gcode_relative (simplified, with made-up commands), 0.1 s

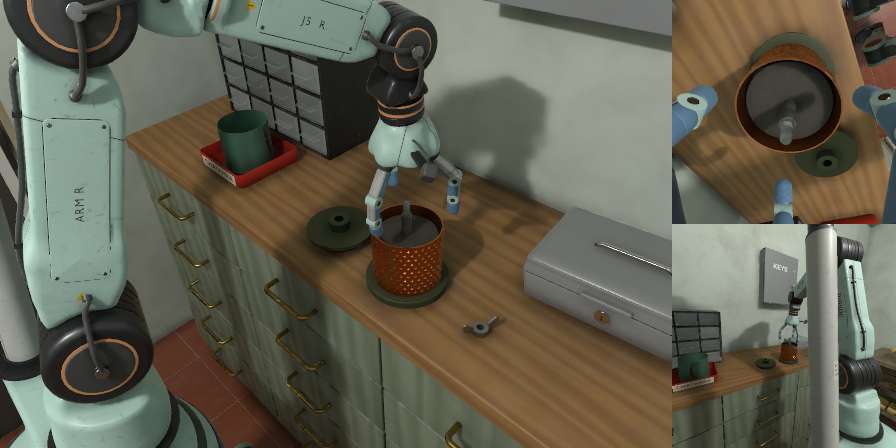R 406 -98 156, 8 1 -100, -54 84 -4, 116, tips 0 -66 147, 58 34 147, -56 31 147. Base. Camera -82 -541 638, 49 62 -62, 74 -67 -8

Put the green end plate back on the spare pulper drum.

G91 G1 X-0.1 Y0.1 Z8.6 A0.0 B0.0 C0.0 S122.4
